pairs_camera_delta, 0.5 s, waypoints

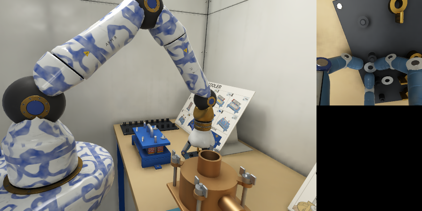R 149 222 665, -2 97 25, 91 12 -39, 22, tips 0 -20 132, 16 9 132, -16 10 132. Base. Camera 1232, 2 -97 -25

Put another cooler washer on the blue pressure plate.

position x=+0 y=+1 z=+0 rotation rx=+0.0 ry=-0.1 rz=+0.0 grip=-21 thumb thumb_x=+0 thumb_y=+5 thumb_z=-1 index index_x=-6 index_y=-3 index_z=-1 middle middle_x=+5 middle_y=-3 middle_z=-1 | base forward=+0 left=+0 turn_left=+0.0
